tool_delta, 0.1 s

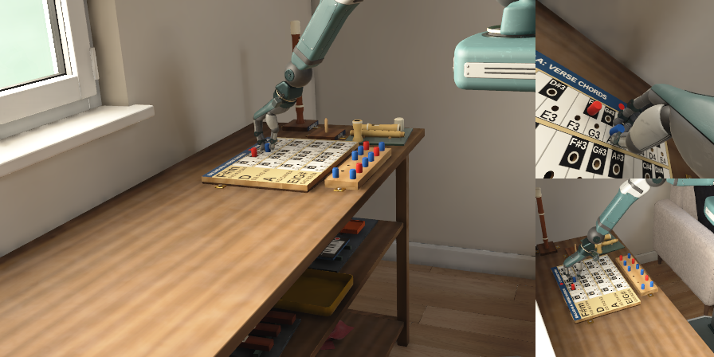R -33 496 1835, 0 100 0, -75 0 66, 8, tips 15 33 124, 24 57 126, 7 55 125. Base. Camera 1318, -2 31 95, 100 7 0

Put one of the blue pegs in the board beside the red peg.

R500500501500500500506t500496500i500504500m500504500 B500500500
